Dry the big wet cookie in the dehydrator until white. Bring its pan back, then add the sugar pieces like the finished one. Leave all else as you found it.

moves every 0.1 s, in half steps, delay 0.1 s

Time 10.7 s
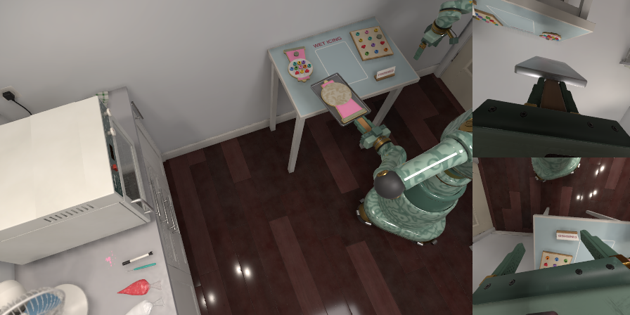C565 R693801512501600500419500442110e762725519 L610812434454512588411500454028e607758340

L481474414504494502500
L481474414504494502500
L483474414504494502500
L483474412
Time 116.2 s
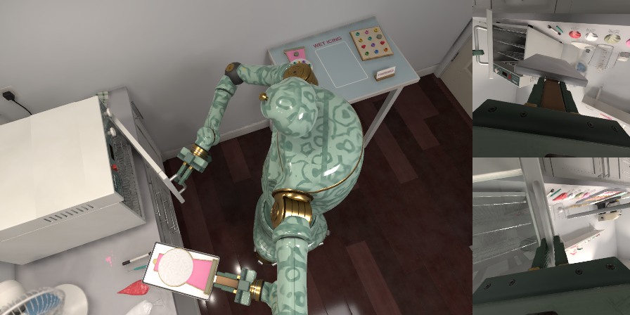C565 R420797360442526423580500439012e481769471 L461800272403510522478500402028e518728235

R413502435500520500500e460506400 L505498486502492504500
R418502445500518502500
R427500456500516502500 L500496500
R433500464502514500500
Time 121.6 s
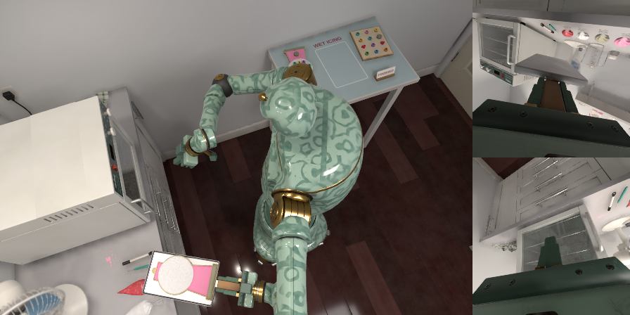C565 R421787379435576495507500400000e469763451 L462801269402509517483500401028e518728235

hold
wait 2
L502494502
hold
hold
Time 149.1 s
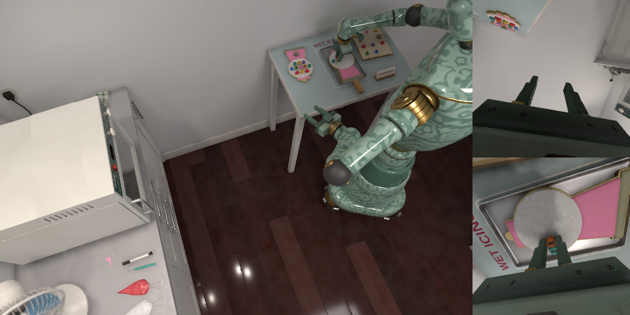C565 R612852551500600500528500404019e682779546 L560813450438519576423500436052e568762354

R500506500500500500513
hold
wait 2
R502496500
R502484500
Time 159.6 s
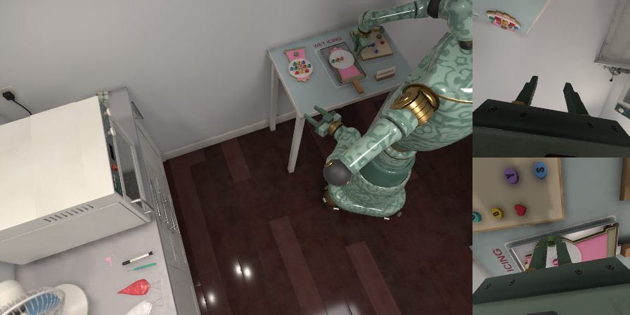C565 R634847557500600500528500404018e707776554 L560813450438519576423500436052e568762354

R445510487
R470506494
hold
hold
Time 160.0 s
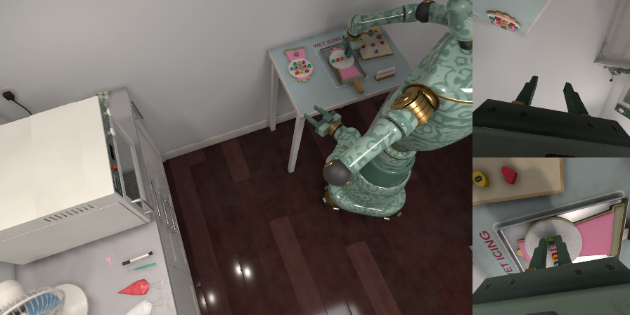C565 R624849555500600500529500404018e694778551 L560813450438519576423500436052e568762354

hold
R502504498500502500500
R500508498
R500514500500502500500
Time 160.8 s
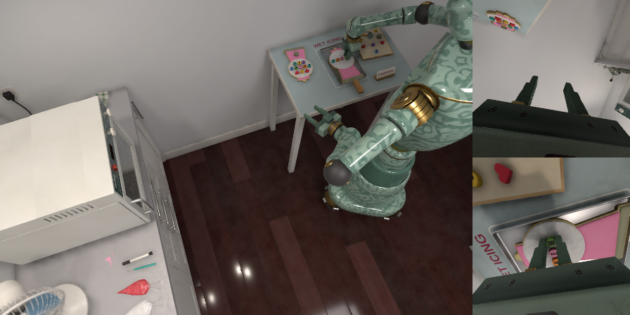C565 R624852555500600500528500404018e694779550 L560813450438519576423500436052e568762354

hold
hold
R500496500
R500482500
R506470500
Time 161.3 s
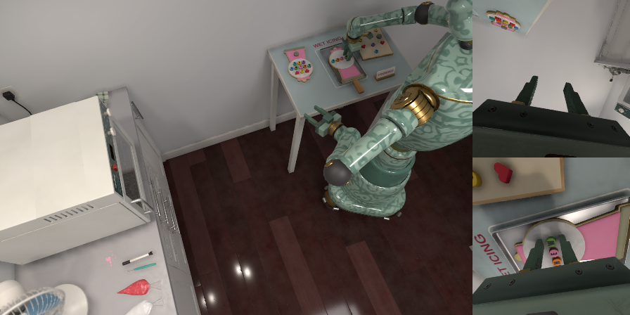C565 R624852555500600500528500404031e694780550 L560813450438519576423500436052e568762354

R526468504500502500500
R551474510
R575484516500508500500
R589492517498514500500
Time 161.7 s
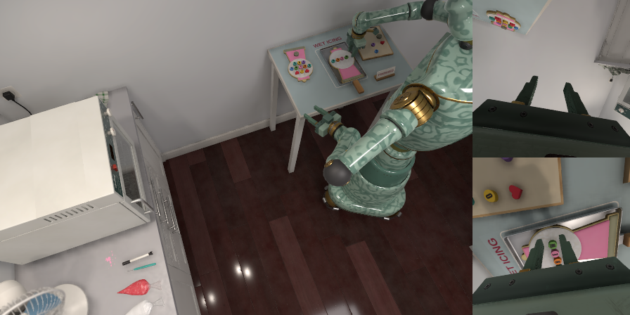C565 R633846557500600501526501403031e704776554 L560813450438519576423500437052e568762354

R593498520498516500500
R595504520500516500500
R595510520500512500500
R591512518498508500500
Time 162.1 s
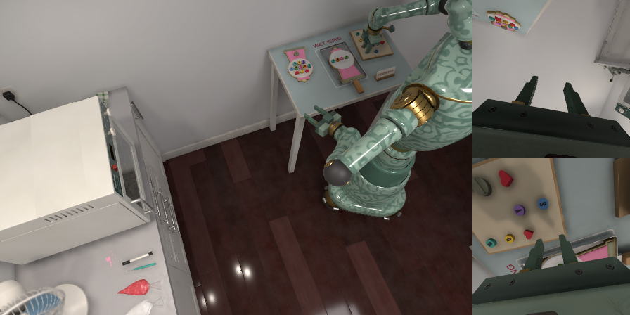C565 R650846560500600501516501401031e718773555 L560813450438519576423500437052e568762354

R575514516
R555514513
R528508506
R510502501
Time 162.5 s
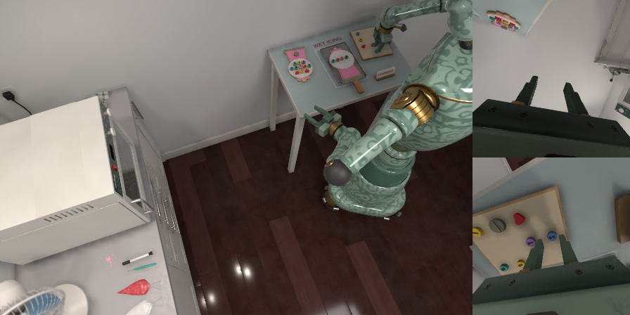C565 R664849563500600500514500401031e731769554 L560813450438519576423500437052e568762354

hold
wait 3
R498500500
hold
hold
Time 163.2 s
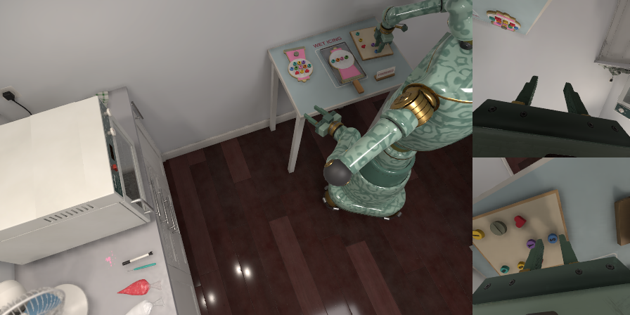C565 R665849563500600500514500401031e732769554 L560813450438519576423500436052e568762354

hold
R500508498
R500516496
R500520496502500498500
R500516498
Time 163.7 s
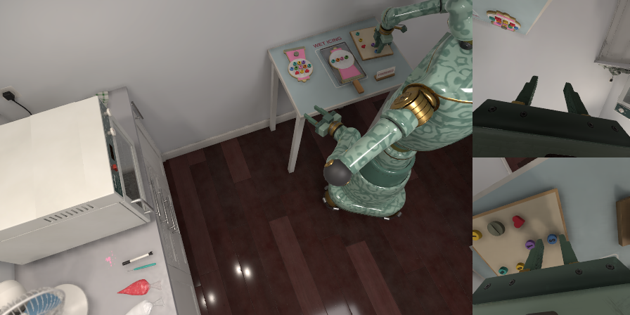C565 R665851563500600500513500401031e732770554 L560813450438519576423500436052e568762354

R500510500
R500502500
hold
R500498500500500502486
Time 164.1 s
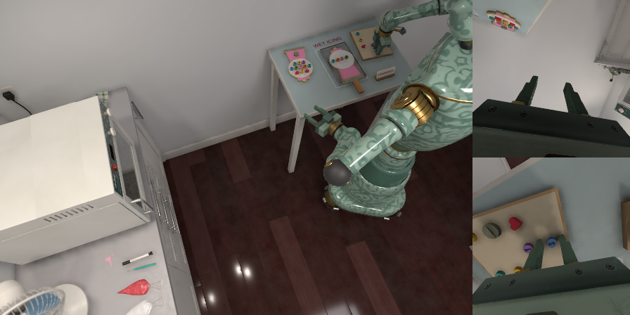C565 R665853563501600501513501401031e731771554 L560813450438519576423500436052e568762354

hold
R500500500
hold
hold
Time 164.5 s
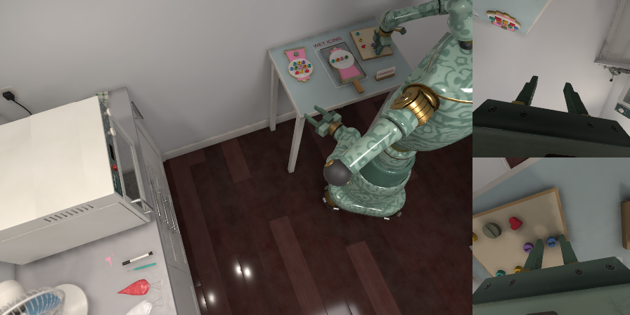C565 R665853563500600501513501401031e731771554 L560813450438519576423500436052e568762354

hold
R500500500500500500497
hold
R498496500
R492478497
R478462494
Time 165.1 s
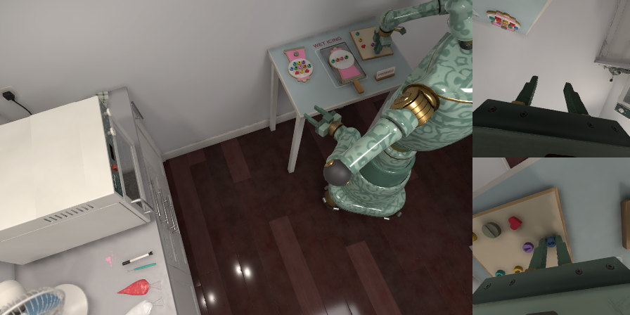C565 R664853563500600500513500401018e731771554 L560813450438519576423500436052e568762354

R453464490500494498500
R427476486500488498500
R413490485500482500500
R409498484500480500500
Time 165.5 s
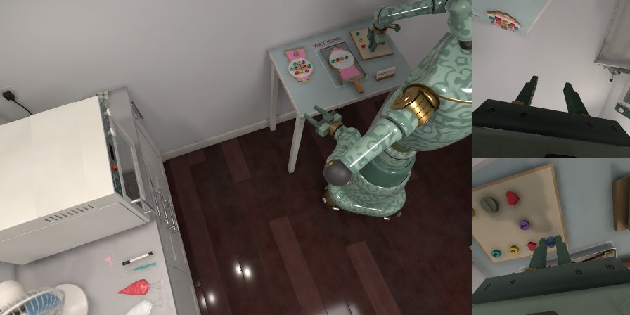C565 R653846561500600501519500402018e724771555 L560813450438519576423500436052e568762354

R409506482500484500500
R415508485500490500500
R431510486
R449510490
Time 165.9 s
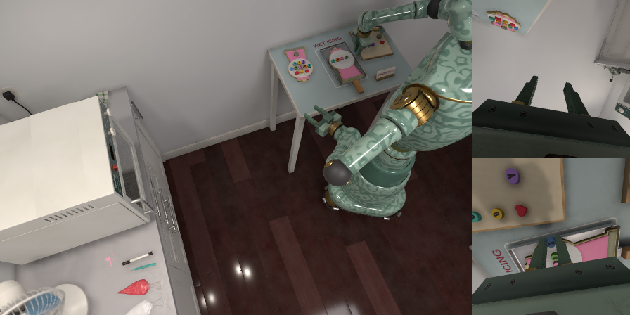C565 R634848557501600500529500404018e706776554 L560813450438519576423500436052e568762354

R474506494
hold
hold
hold
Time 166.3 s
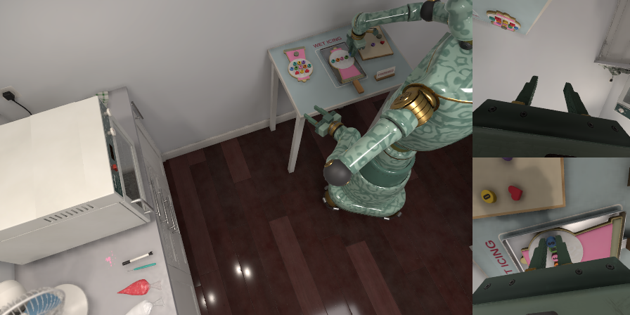C565 R630849556501600500529500404018e700778552 L560813450438519576423500436052e568762354

R500502502
R500506502500502500500
R500514500
R502518498
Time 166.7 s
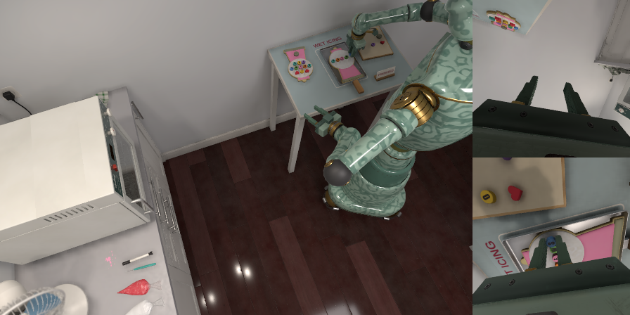C565 R630850557501600500528500404018e700778552 L560813450438519576423500436052e568762354

R502516498
R500508500500500502514
hold
hold
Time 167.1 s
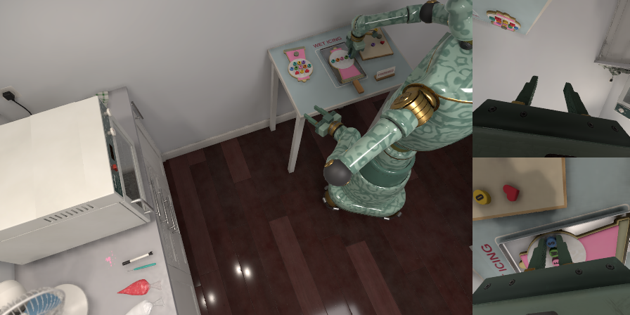C565 R630852557500600500528500404032e699779551 L560813450438519576423500436052e568762354

hold
R502496500
R502484498
R504470502
R515468513500504500500
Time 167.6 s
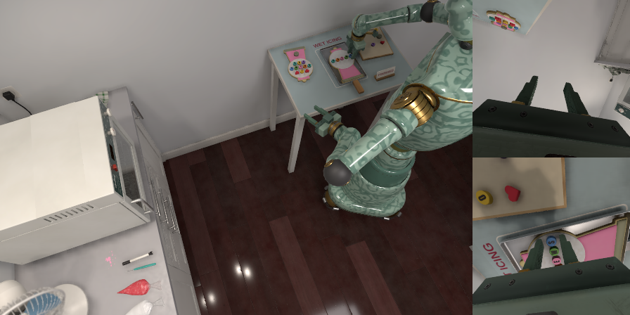C565 R630850557500600500528500404032e700779551 L560813450438519576423500436052e568762354

R528474524500510500500
R530482527500520500500
R526490522500532500500
R521496518500536500500
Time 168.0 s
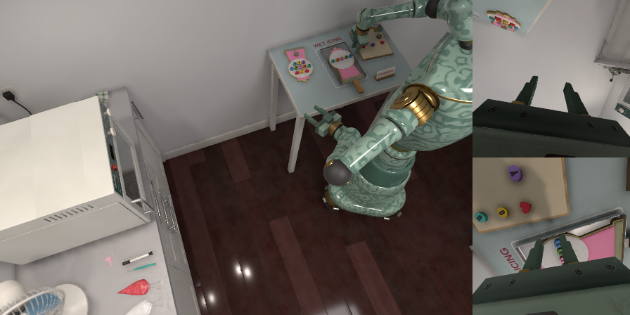C565 R635846561500600500518500402032e705776554 L560813450438519576423500437052e568762354

R517500515500538500500
R519500518500538500500
R519500518500536500500
R519500516500536500500
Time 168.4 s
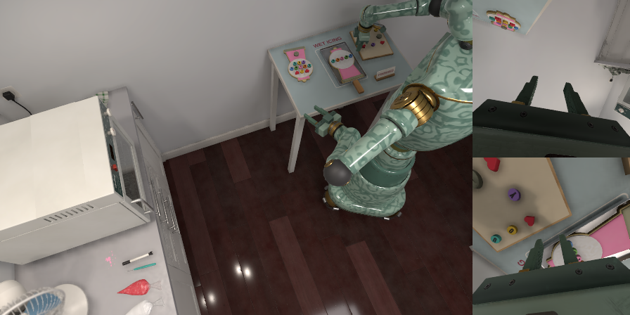C565 R639846565500600501490501400032e708775555 L560813450438519576423500437052e568762354

R521502516500536500500
R522504520500534500500
R526508524500530500500
R534512529500518500500
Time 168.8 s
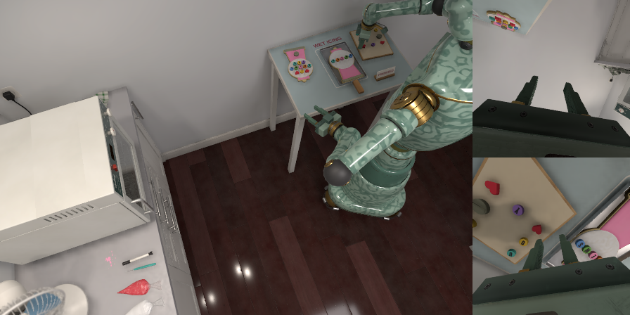C565 R643846569500600501466501406032e712774555 L560813450438519576423500437052e568762354

R538516531
R524510522
R509504509
hold
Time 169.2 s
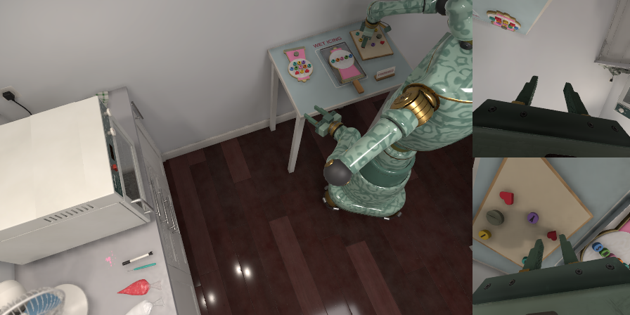C565 R649849574500600501461500408032e716773555 L560813450438519576423500437052e568762354

R500500500500500500500
R500500498
R500508496500504500500
R502518494498508500500
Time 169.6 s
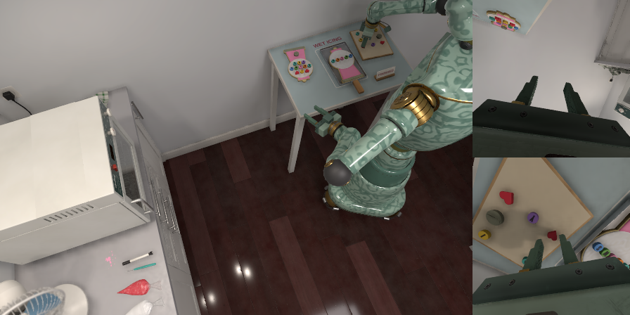C565 R649849574500600500461500408032e716774555 L560813450438519576423500436052e568762354

R502520496
R500516498
hold
hold
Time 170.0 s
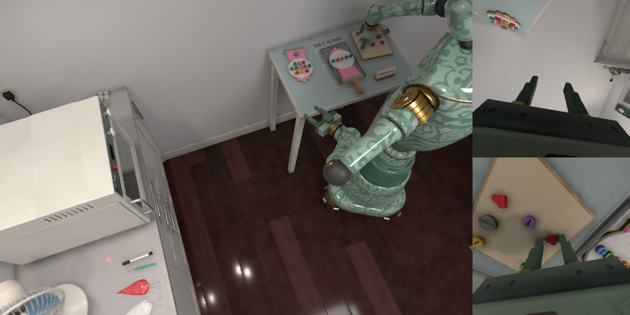C565 R649853573500600499458499409032e715775554 L560813450438519576423500436052e568762354

hold
R502500500500502500485
hold
hold
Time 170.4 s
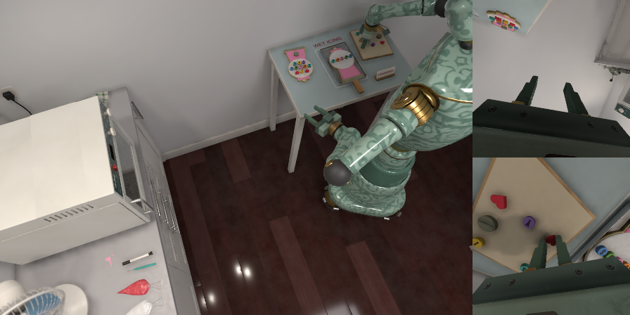C565 R649853573500600500457499410019e715775554 L560813450438519576423500436052e568762354

R500500500500500500497
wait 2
R494488498
R484466495
R461458485
R432470474502504500500
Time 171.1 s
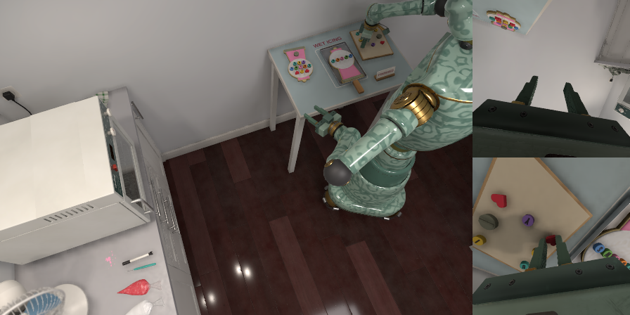C565 R648850573500600499457499410018e715774555 L560813450438519576423500436052e568762354

R412488467500506500500
R404500466500506500500
R416508471500506500500
R434512476
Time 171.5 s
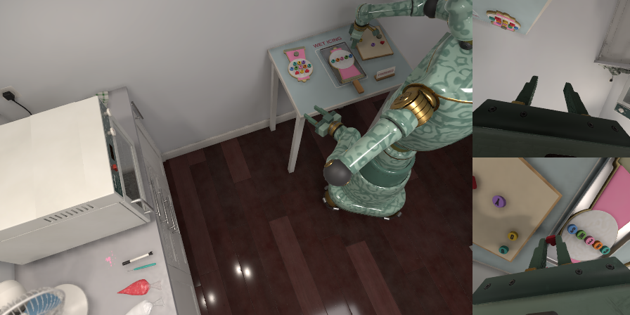C565 R631847567500600500454500411018e700776554 L560813450438519576423500436052e568762354

R459508485
R483504493
hold
hold
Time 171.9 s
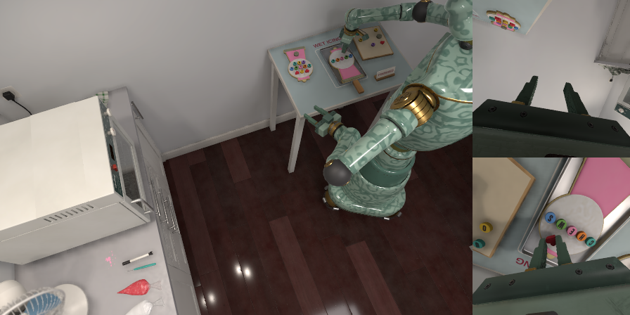C565 R621849563500600500452500412018e690777550 L560813450438519576423500436052e568762354

hold
hold
R500504498
R502508498
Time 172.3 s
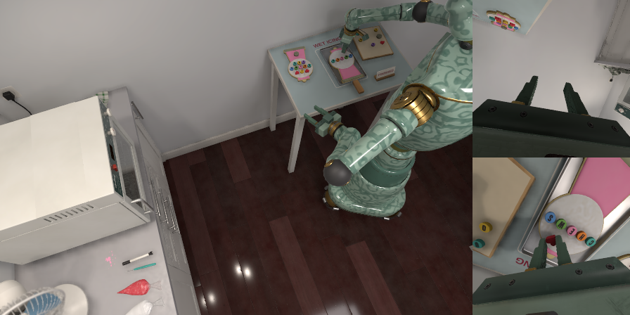C565 R621849563500600500452500412018e691777550 L560813450438519576423500436052e568762354

R502516498
R500518500
R500514500
R500506500500500500514
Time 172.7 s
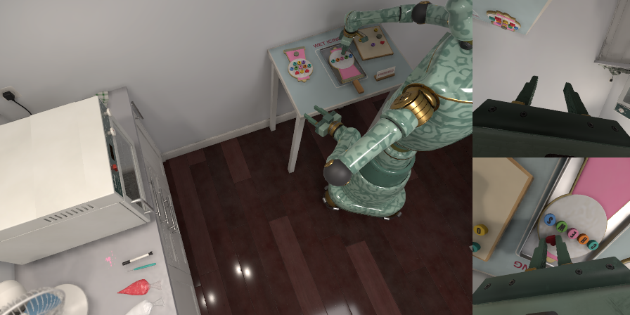C565 R621852563500600500452500412018e690779549 L560813450438519576423500436052e568762354

R500502500
hold
hold
R500496500
R500484500
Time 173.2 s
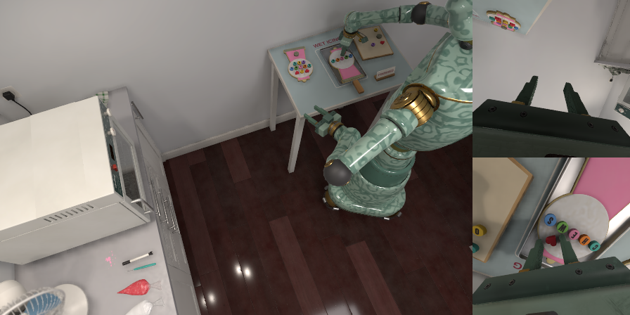C565 R621853563500600500452500412032e690779549 L560813450438519576423500436052e568762354

R504470502
R527466518500502500500e530478523
R551472538500506500500
R574482556500514500500
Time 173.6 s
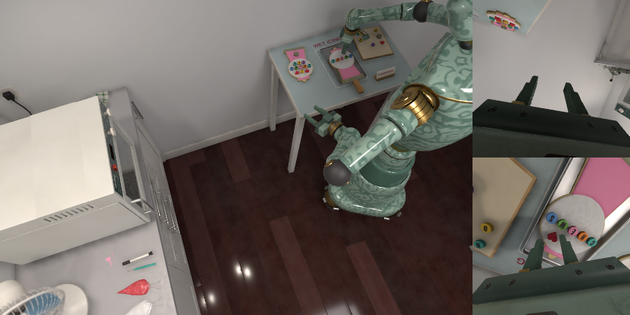C565 R623848564500600500452500412032e693776551 L560813450438519576423500436052e568762354

R585492565500520500500
R589498570500524500500
R589500570500524500500
R589500570500524500500
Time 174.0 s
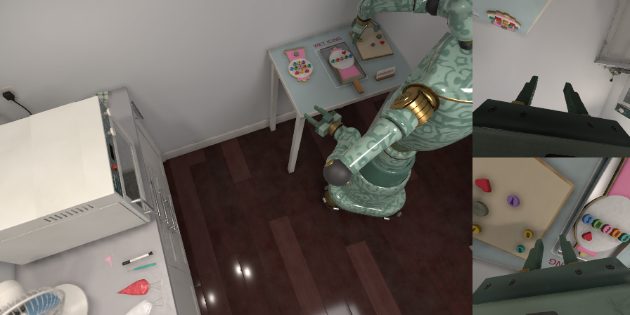C565 R642846579500600500439500421032e710772556 L560813450438519576423500437052e568762354

R591502570500524500500
R589506570500522500500
R585510567500516500500
R571514558
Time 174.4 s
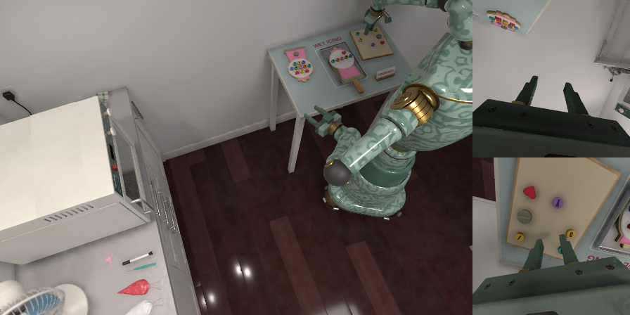C565 R658846592499600500428500430032e718770557 L560813450438519576423500437052e568762354

R555512543
R532508523
hold
R500500500
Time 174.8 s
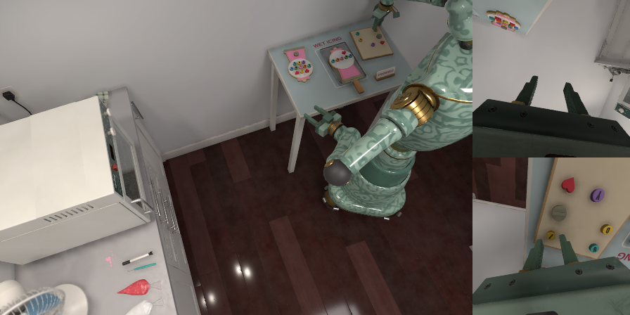C565 R671849602499600500426500433032e722769557 L560813450438519576423500437052e568762354

R498498500500502500500
hold
hold
R500510498500498498500
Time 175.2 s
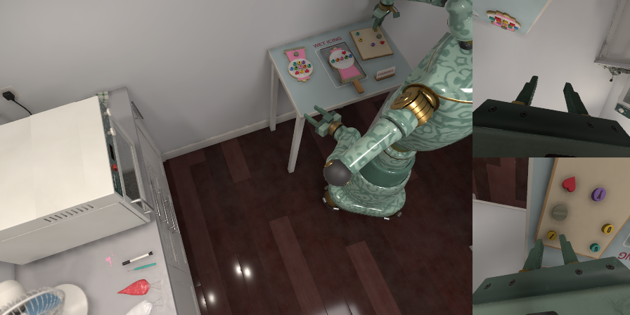C565 R670849602499600500425500433032e722769557 L560813450438519576423500436052e568762354

R500520496
R500522496
R500516500
hold
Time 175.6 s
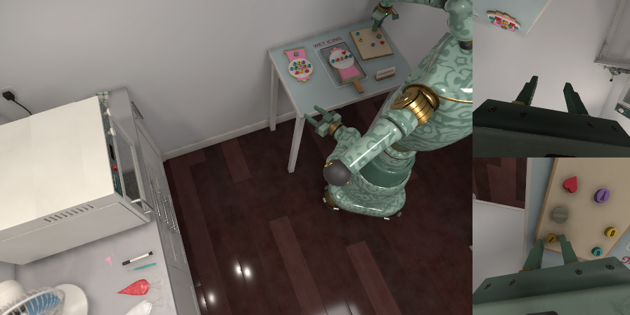C565 R670852601500600500426500433032e720771556 L560813450438519576423500436052e568762354

R500502500
hold
R500500498500500500485
hold
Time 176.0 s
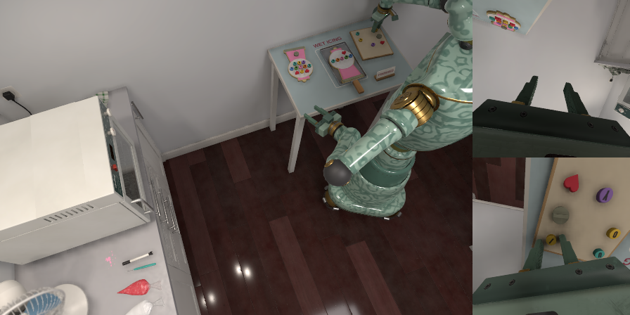C565 R670853601500600500426500433032e720772556 L560813450438519576423500436052e568762354

hold
R500498500500500500497
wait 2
R494486496
R481464486
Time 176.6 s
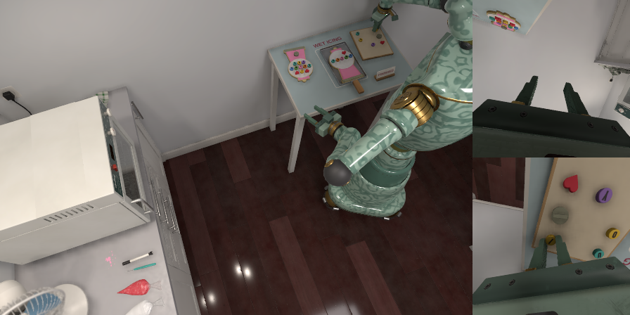C565 R670853601501600500426500433018e720771556 L560813450438519576423500436052e568762354

R460458469500494500500
R434472448500484500500
R417490437500476500500
R409496434500474500500
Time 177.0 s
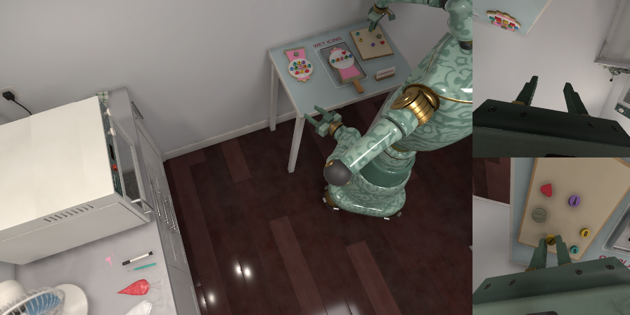C565 R660846593500600500431500428018e719770557 L560813450438519576423500436052e568762354

R411500432500472500500
R411500432500472500500
R411500432500472500500e432508492
R411500434500472500500
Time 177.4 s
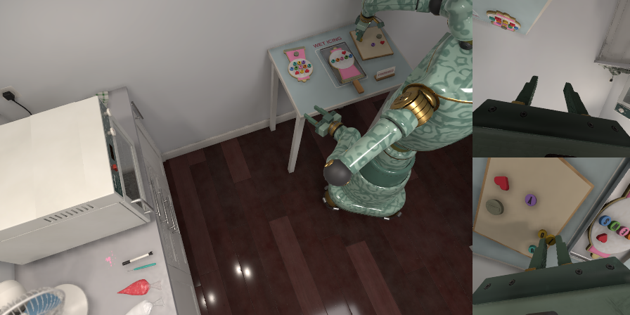C565 R641846579500600500447500415018e708773556 L560813450438519576423500436052e568762354

R411502434500474500500
R411508432500480500500
R419512441500488500500
R436514453500494500500
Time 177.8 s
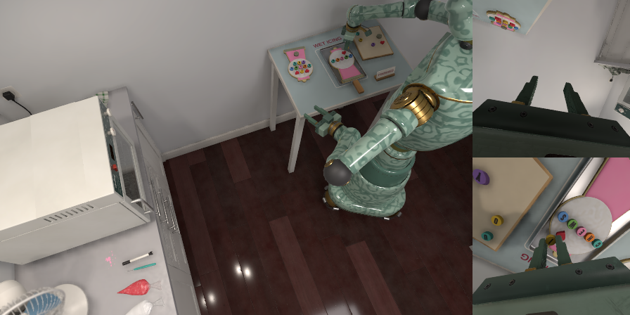C565 R622847566500600500462500408018e693775552 L560813450438519576423500436052e568762354

R458512468
R483504485
hold
hold
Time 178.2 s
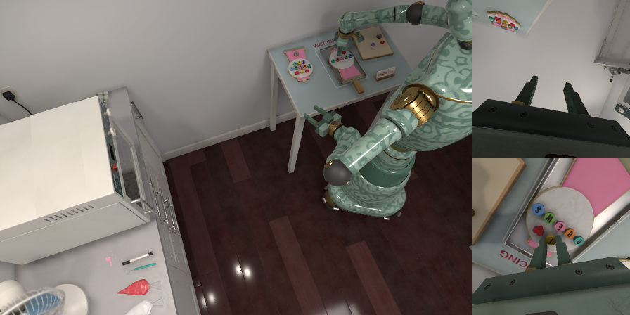C565 R615849560501600500463500407018e683777548 L560813450438519576423500436052e568762354

R500500500
hold
R500502500500498500500
R500508502
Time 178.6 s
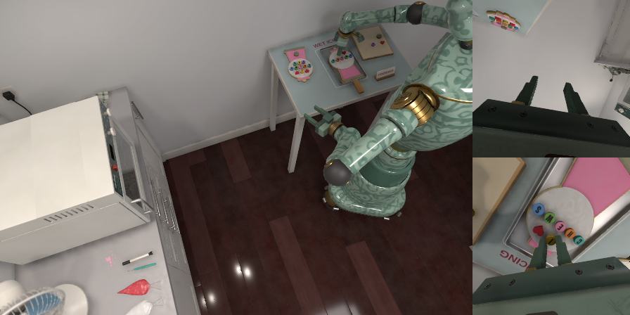C565 R615849560500600500463500407018e683777548 L560813450438519576423500436052e568762354

R500516502
R500518500
hold
R500504498500500500514
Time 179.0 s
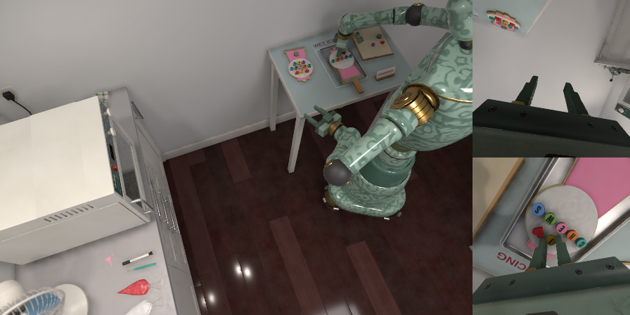C565 R615852560501600500464500407018e683778547 L560813450438519576423500436052e568762354

hold
R500502500
hold
R500490500
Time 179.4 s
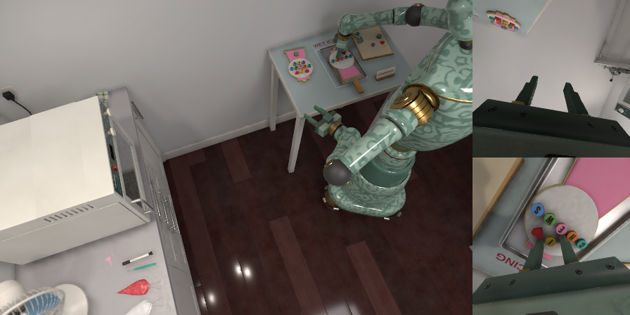C565 R614853560501600500464500407032e682778546 L560813450438519576423500436052e568762354

R502476500
R516466503
R539470511500502500500
R563478519500508500500
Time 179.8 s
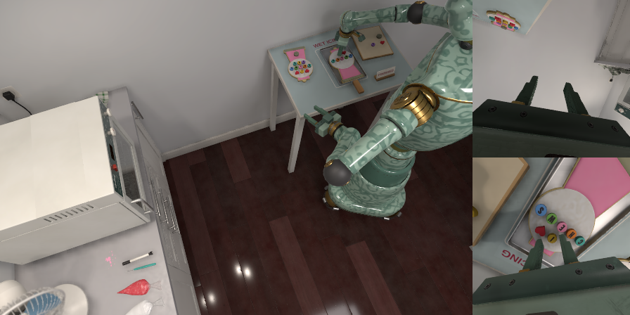C565 R616848561500600500464501407032e684777548 L560813450438519576423500437052e568762354

R582490523498518500500
R592496526498526500500
R596498528500528500500
R596500528500528500500
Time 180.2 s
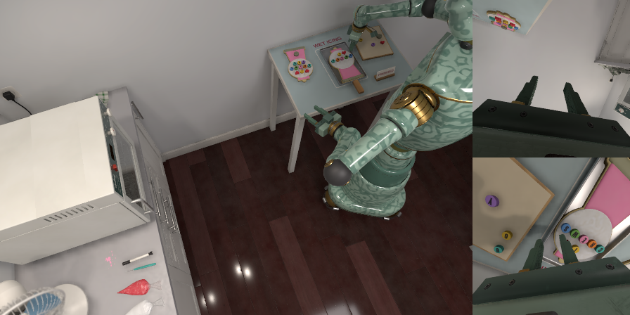C565 R634846566500600500451500413032e701775554 L560813450438519576423500437052e568762354

R596502528498528500500
R594502528498526500500
R594502528500526500500
R594504528500524500500
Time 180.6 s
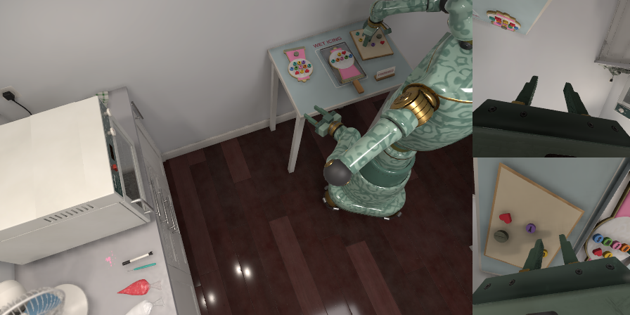C565 R653846572500600500435500424032e719772556 L560813450438519576423500437052e568762354

R594508528500518500500
R582512525500510500500
R565514519
R541510511
